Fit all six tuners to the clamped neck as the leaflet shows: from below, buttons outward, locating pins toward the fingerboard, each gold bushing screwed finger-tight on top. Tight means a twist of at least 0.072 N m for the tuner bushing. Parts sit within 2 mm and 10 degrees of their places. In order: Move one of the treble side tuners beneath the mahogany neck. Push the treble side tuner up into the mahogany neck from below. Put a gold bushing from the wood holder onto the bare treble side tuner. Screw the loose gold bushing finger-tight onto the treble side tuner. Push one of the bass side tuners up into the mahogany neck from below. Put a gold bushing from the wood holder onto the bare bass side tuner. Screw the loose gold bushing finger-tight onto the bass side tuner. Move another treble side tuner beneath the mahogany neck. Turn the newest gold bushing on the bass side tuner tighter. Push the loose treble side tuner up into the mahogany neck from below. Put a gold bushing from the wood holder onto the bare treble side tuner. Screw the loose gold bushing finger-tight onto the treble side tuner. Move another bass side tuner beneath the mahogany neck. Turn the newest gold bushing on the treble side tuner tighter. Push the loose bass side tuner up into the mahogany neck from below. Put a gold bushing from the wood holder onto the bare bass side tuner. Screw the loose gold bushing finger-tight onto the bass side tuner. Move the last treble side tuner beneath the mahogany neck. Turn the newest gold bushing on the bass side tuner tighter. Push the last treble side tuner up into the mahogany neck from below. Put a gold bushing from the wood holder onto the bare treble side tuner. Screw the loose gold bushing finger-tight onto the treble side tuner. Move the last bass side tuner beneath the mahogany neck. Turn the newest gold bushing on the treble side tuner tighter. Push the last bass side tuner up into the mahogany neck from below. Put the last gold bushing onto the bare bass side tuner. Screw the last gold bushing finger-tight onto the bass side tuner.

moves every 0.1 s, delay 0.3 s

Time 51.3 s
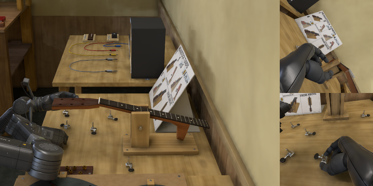C523 R418712627509572569599500487010t516530624i516564625m507544570r490540561l479540555e426675529 L430677650579486441440500420014t515474624i515433625m506457574r490460566l479461560e319736644

Rt500508498i501492498l500501499
Rt500507498i501493498r499502499
Rl500501500
R500498499
R500496499
R502490496500501499500
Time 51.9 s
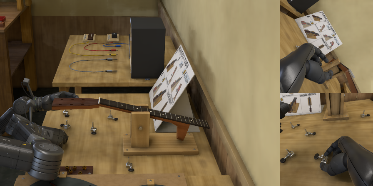C523 R418712627509572569599500487010t515529624i515565625m507544565r490542558l479541553e426675529 L430677650579486441440500420014t515474624i515433625m506457574r490460566l479461560e319736644

R505482491500502499500
R506481490 Le498499509
R504488493500502500500 Le493496527
Le490493541
Le490489546
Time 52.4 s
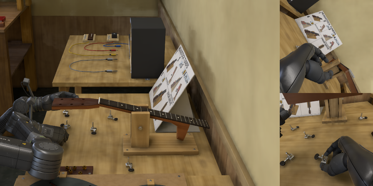C523 R420708625510572569599500485010t515529624i515565625m507544565r490542558l478541553e427673528 L430677650579486441440500420014t515474624i515433625m506457574r490460566l479461560e319736644

Le492487545
Le494485543
Le496484541
Le497482539
Rt502507499 Le498480538
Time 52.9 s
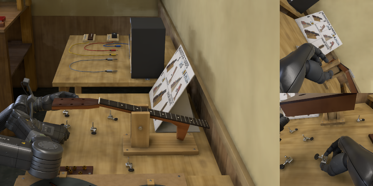C523 R421706624511572568599500484010t515529624i515565625m507544565r490542558l478541553e427672527 L430677650579486441440500420014t515474624i515433625m506457574r490460566l479461560e314732661

Le500477537
Le501476536
Le503473536
Le504472534
R506489491501502500500 L499499494e506479524
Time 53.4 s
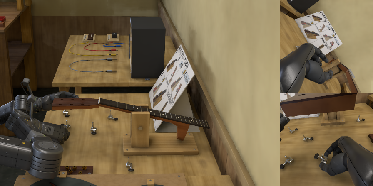C523 R421706624511572568599500484010t516529625i515565625m507544565r490542558l478541553e427672527 L430677650579486441440500420014t515474624i515433625m506457574r490460566l479461560e313723680

R514475480501505500500e502483482 L499500487499499500500e508494507
R522463469500508500500e502475472 L497502475499498498500e509515483
R525460464500509500500e500473468 L493504463498495497500e508531462
R527460462500510500500t500508498e497475466 L491506452497493496500e508541442
R527460463500510500500e495476466 L490506444497491496500e507542426
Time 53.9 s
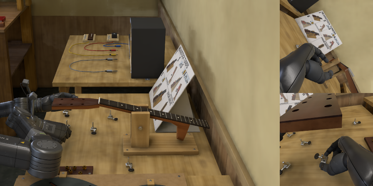C523 R424701620514572569598500480010t516529625i515565625m507544565r490542558l478541553e428669524 L430678647580485442441500419014t515474624i515433625m506457574r490460566l479461560e315713692

R526462465500510500500e494478469 L495505439497491495500e509538417
R522466469500508500500e493481474 L501504439498491496500e512527418
R517474477500506500500e494486480 L508502443498492497500e516517428
R512482485500504500500 L512501449499494498500e518508440
R506490492500503500500 L511499461499496498500e516502457
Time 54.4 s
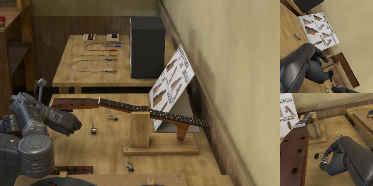C523 R438682602525572565593500465010t516529625i515565625m507544565r490542558l478541553e426657508 L427680623585477453452500412014t515474624i515433625m506457574r490460566l479461560e319731664

L508499474
L504499487500499499500
hold
hold
hold
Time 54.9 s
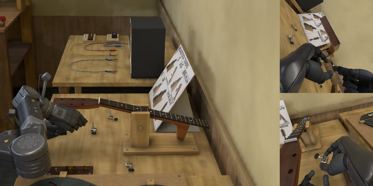C523 R443676597528572564591501459010t516529625i515565625m507544565r490542558l478541553e424653502 L433681602588474461459500409014t515474624i515433625m506457574r490460566l479461560e327735637

L501498500
L504497498
L507496496499500501500e511498497
L509495495e516497500
L510495494498500501500e519496502
L511495494e519496502
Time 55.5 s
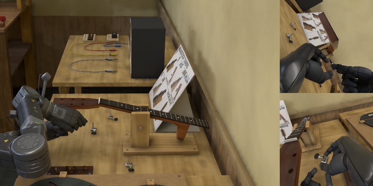C523 R442676597528572564591501459010t516529625i515565625m507544565r490542558l478541553e424653502 L434681602588474461459500409014t515474624i515433625m506457574r490460566l479461560e328735636

L509496495e516496503
L506497497499501500500e513496504
L502497499e507498504
hold
hold
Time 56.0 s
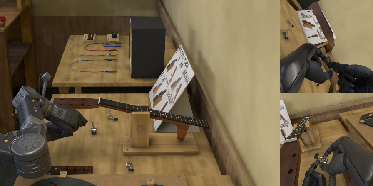C523 R443676597528572564591501459010t516529625i515565625m507544565r490542558l478541553e424653502 L440679599588474461459498409014t515474624i515433625m506457574r490460566l479461560e337733637

Lt500498500i500502500
Lt500495500i500504500
Li500504500
Lt500496500i500505500
Rt499507498 Lt500497500i500505500
Lt500497500i500501500
Lt500498499i501504499
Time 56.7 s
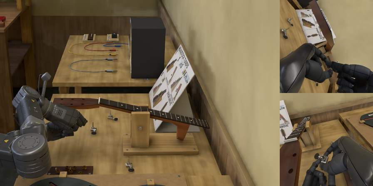C523 R442676597528572564591501459010t516529624i515565625m507544565r490542558l478541553e424653502 L440679599588474461459497409008t515469624i515436625m506457574r490460566l479461560e338732637

Lt501491497i502510497m500500498r500500498l500500498
Lt502485495i503517494m500500497r500500497l501500497
Lt502483494i503519493m500500497r500500497
Lm500500497r500500497l501499497
Lm500500497r500500497
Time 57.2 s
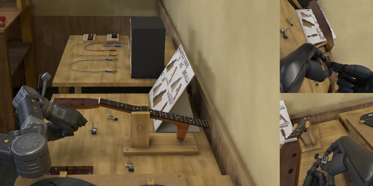C523 R442676597528572564591501459010t515529624i515565625m507544565r490542558l478541553e424653502 L440679599588474461459497409005t515468624i516438626m506457574r490460566l479461559e338732637

L499499501501500500500m500500497r500500497l500500498
Lt501484495m500500497r500500497l500500498
L499499501500500500500
Lm500500497r500499497l500499498
Rt501506499i501495499
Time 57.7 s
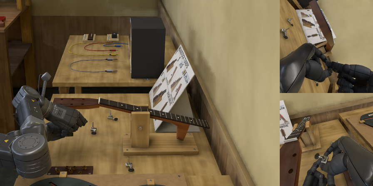C523 R442676597528572564591501459010t515529624i515565625m507544565r490542558l478541553e424653502 L440679599588474461459498409004t516467624i516439626m507456568r490460560l479460554e338732637

Rt500502500i500498500 Lm500500497l500499498
Rt500499500i500501500 Lm500499498r499499499
Ri500501500
Rt500498500i500502500
Rt500498500i500502500 Li503519493m500500499r500499499l500499500
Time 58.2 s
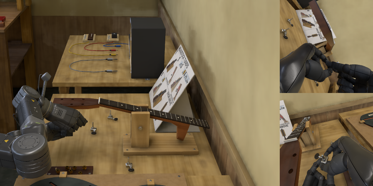C523 R442676597528572564591501459011t516528625i515565625m507544565r490542558l478541553e424653502 L440679599588474461459497409004t516467624i516439626m507456565r490459557l478459552e338732637

Rt500495500i500504500m500500501r500499501l500500501
Rm500498503r500500502
R499498500t499497500m500500506r501497504l500499502
R499496499i500501500m499500506r500497504l501498504
R498494498i500501500m499501505r500498504
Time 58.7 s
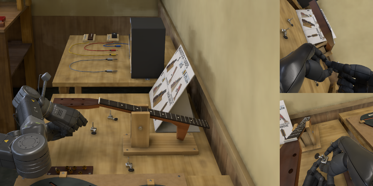C523 R442676597528572564591501459018t516524625i515569625m507544566r490542558l478541553e424653502 L440679599588474461459497409004t516467624i516439626m507455563r490458556l478458551e338732637

R496489495m500500502l501499503
R495483493m500500502r500500502l500500502
R493477490r500501502
R493475489l500500501
R493477489r500501501l500500501
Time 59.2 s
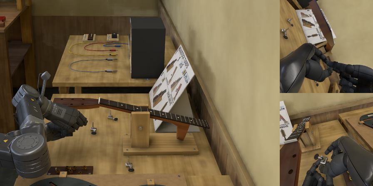C523 R442674596528572564591501459020t515522625i515572625m506543573r490539564l479539557e424652501 L440679599588474461459497409004t516467624i516439626m507455563r490458556l478458551e338732637

R495481491
R496488495
hold
hold
hold
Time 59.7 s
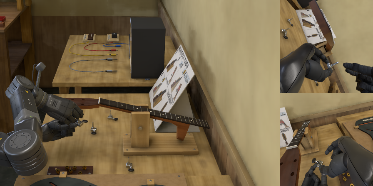C523 R440663590528571564591501459020t515522625i515572625m506543574r490540566l478539559e422647496 L440679599588474461459497409004t516467624i516439626m507455563r490458556l478458551e338732637

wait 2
Rt500496501i500505501
Rt500486502i499516502
Rt500475500i500526500
Rt500472497i500525497
Ri501517496
hold
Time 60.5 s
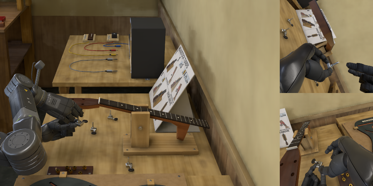C523 R439663590528572564591501459036t515512626i514584627m506543574r490540566l478539559e422647496 L440679599588474461459497409004t516467624i516439626m507455563r490458556l478458551e338732637

hold
Rt501498500
hold
hold
hold
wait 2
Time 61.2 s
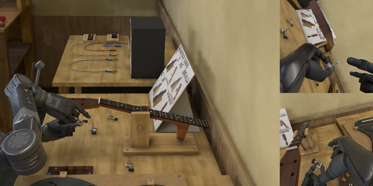C523 R439663590528572564591501459072t515487623i515606623m506543574r490540566l478539559e422647496 L440679599588474461459497409004t516467624i516439626m507455563r490458556l478458551e338732637

hold
R499500500499496500500t500510501i500488502 L499500505500497500500
R498503498497492500500t500516501i500482499e493499486 L499502512500494500500
R498507496495485501500t500515499i500484496 L499505521501488500500
R497511495494479502500t500511493i500488487 L499508529501483501500e502499503
R498515493492472502500t500512486i501489485 L500510537501478501500e507498506
R497517492490468501500t500510485i501490489 L501508542501476501500e510497505
R497518492489465500500t500510489i501490495 L501504542501477501500e514495506
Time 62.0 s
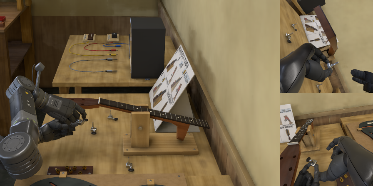C523 R439665589519575564596500472046t516504623i515586621m506543574r490540566l478539559e420647492 L440680605592475470469498405004t516467624i516439626m507455563r490458556l478458551e337733637

R496518493490465499500t501511495i501491499 L500498536501480501500e515495506
R496518493490465497500t501510499i501495500 L500495528501485501500e513495504
R495519493490465496500t501509500i500495500 L500495519500490501500
R495519493491465495500t500497500i500499500 L499495510
R494519494492465494500t500497499i501496499m500500498r500500498l501500499
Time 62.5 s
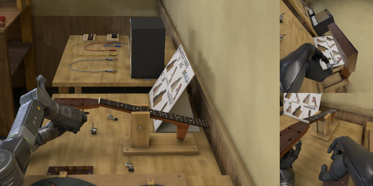C523 R437675585486585552597500526019t517522607i517569608m506543574r490540566l478539559e411652477 L441683624597477504504500400004t516467624i516439626m507455563r490458556l478458551e342731640

R494518494492465493500t500500499i500498500m500500501r500500501l501500500
R493518494493465492500t500503500m500500501r500500501
R493519494493465491500t501504500r500500501l500500501
R492520494494464490500t500501500i500498500
R492519493496465490500t500503499i501495498m500500498r500500498l500500498
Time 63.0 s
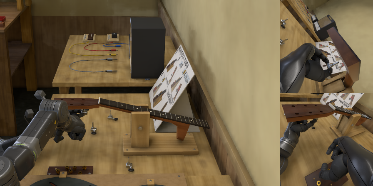C523 R434685580471593523562500578014t517525606i517565608m506543574r490540566l479539559e410656476 L441682628597478510510500400004t516467624i516439626m507455563r490458556l478458551e344730640

R492519493497465490500t500499500i500499500m500501500r500500499l500500499
R492519492498465490500t500501500i500502500m500500501r500500501l500500501e505507507
R492519492499465489500m500500501r500500501l500500501e504506506 Lt502485495r500499500
R492519492501465489500
R492519492502465489500
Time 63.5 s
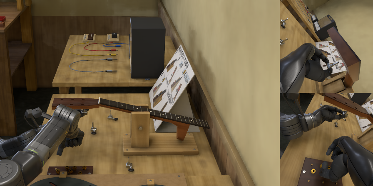C523 R431695576479598503514500599011t517527606i518563607m506544574r490540565l479539559e412660479 L441682628597478509510500400004t516467624i516439626m507455562r490458556l478458551e344730640

R492517492502468491500
R493515493502473492500
R495511495502480495500
R497506497502487496500
R498502499501494498500
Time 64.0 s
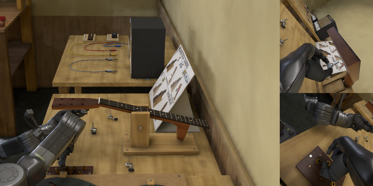C523 R428705571497600498455500589011t517528606i518565607m506543574r490540566l479539560e413665482 L441682628597478509510500400004t517467624i516439626m507455562r490457556l478458551e344730640

R498500500
hold
R499499500500500500500
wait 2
R499500501 L499498500501499500500
R499502501 L499497500502498499500
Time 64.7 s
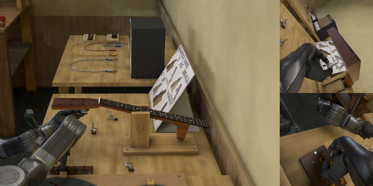C523 R428707570501600500445500583011t517528606i518565607m506543574r490540566l479539560e413666482 L441682628597478509510500400004t517467624i516439626m507455562r490457556l478458551e344730640

R499504501 L499496500
R499506500 L499496501
R499506500 L499496501500500499500
R499506500
R499505501 L499497500
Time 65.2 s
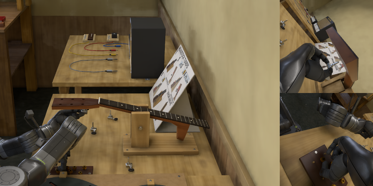C523 R428708570500600500445500583011t517528606i518565607m506543574r490540566l479539560e413667482 L441681628597477511511501401004t517467624i516439626m507455562r490457556l478458551e344730640

R499504501t500502500i500498500 L500497500500500499500
Rt500505500i500496500 L500496500
Ri500496500 L499496501500500499500
Ri500495500 L499496501500500499500
Ri500495500 L499496501
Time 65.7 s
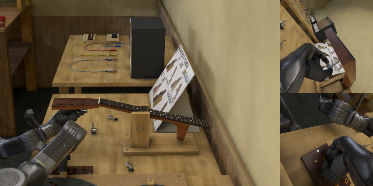C523 R428711570500600500445500583009t517529606i518564607m506543574r490540566l479539560e413668482 L441680628596476511511501401004t517467624i516439626m507455562r490457556l478458551e345730639

Rt500501500i500495500 L499497501500500499500
Rt500502500i500495500
Ri500499500 L499498500
Rt501501499i501498498 Lt500485495i503520492
Rt501502498i501497497m500500497r500500497l500500498
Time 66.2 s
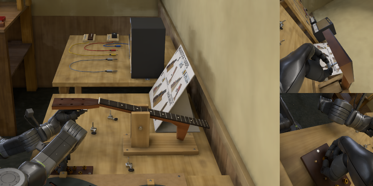C523 R428711570500600500445500583002t517534606i518558608m506543574r490540566l479539560e413668482 L441679628596474511511501401004t517467624i516439626m507455562r490457556l478458551e345729639

hold
Rt500503499i500496499m500500497r500500497l501500497
Rt500504499i501495499m500500497r500500497
Rt500505498i501495498m500500497l501501498
Rt500506498i501493497m500500497r500501497l500501498
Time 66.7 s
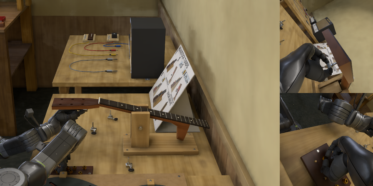C523 R428711570500600500445500583001t518534606i519557607m506543571r490540563l479539557e413668482 L441679628596474511511501401004t517467624i516439626m507455562r490457556l478458551e346729639

R499500501 L499499501
Rt501507497i501492496m500500497r500501498l500500498
hold
Rt501508496i502492495m500500497r500501498l500501498
hold
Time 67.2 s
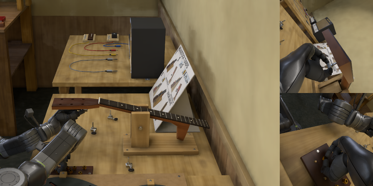C523 R428711570500600500445500583001t517534606i518557608m506543567r490541559l479540554e413668482 L441679628596474511511501401004t517467624i516439626m507455562r490457556l478458551e346729639

R499499501
R498498501m500501499r499501498l500501499 L499497501
R498496501 L499496501
R499493500e501494500 L498494501
R500491500 L498494500
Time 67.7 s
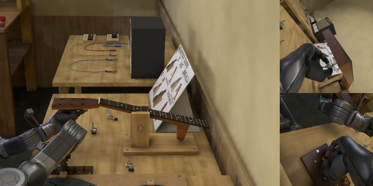C523 R428711570500600500445500583001t518534606i519557608m506543564r490542557l478541552e413668482 L441679628596474511511501401004t517467624i516439626m507455562r490457556l478458551e346729639

R499490501 L499494500
R500487505500500501500 L499494501
R503479511499500501500 L499494501e506497506
R507469518499500502500 L499494501e508496509
R509459526498500502500 L499494501e509495510
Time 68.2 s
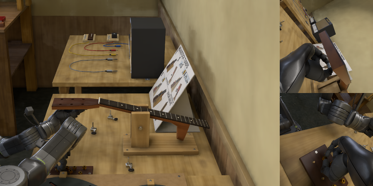C523 R428708570500600500445500583001t518534606i519557608m506544563r490542556l478542551e413666482 L441677628596474511511501401004t517467624i516439626m507455562r490457556l478458551e346729639

R512452531 L499494501e507496507
R513447534498499502500 L498494501
R514446536499497501500 L499494501
R514447538500495501500 L499494500
R514451542500493500500e514471554 L499494501
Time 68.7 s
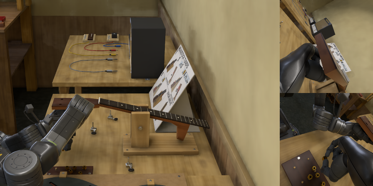C523 R433688583497600498445500583001t518534606i519557608m506544563r490542556l478542551e422659497 L441674628596474511511501401004t516467624i516439625m507455562r490457556l478458551e350727642

R513457547500491499500 L499496501
R512465553501490498500 L499497501
R510472558501489498500
R509479558502489498500
R507485554502490497500
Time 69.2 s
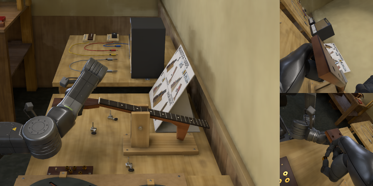C523 R440666604497600498435500576001t518534606i519557608m506544563r490542556l478542551e429646525 L441673628596475511511501401005t516467624i516439625m507455562r490457556l478458551e350727642

R505491544502492497500
R503495531501494498500
R502497517
R500498507
hold
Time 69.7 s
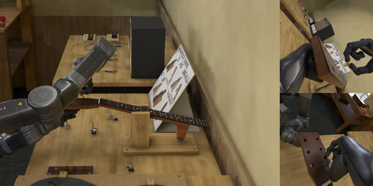C523 R443660626499600500425500566001t518534606i519557608m506544563r490542556l478542551e424638552 L441673628596475511511501401005t515467624i516439625m507455562r490457556l478458551e351727642

R499499499500500499500
hold
hold
R499500500
R499502500
R500504500
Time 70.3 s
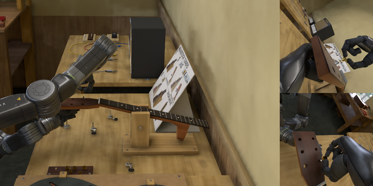C523 R444659629500600500423500564001t518534606i519557608m506544563r490542556l478542551e421636559 L441673628596474511511501401005t515467624i516440625m507455562r490457556l478458551e350727642

R500505499
R500505499
R499506499
R499506499
R498505500e501501498
R498505500
